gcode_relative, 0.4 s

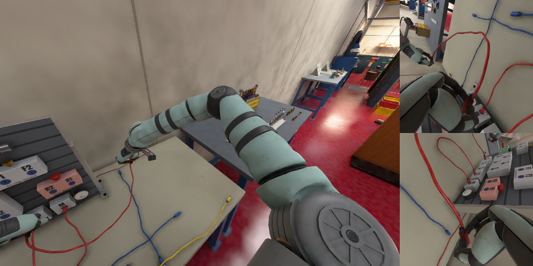R 605 -84 191, 46 -24 -86, 20 97 -17, 3, tips 15 27 90, 15 49 91, 5 37 53. L 494 206 192, 46 25 -85, -21 96 17, 3, tips 15 -27 91, 16 -48 92, 5 -38 54. Base. Head -38 31. Camera 111 -55 637, 63 -52 -57, -61 -79 5

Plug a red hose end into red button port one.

T1 G91 G1 X-0.3 Y1.7 Z0.6 A-0.1 B0.0 C0.0 S0.0
T2 G91 G1 X-1.2 Y1.8 Z0.0 A-0.1 B0.0 C0.0 S0.0
M100 (base) 33.3 13.7 5.9
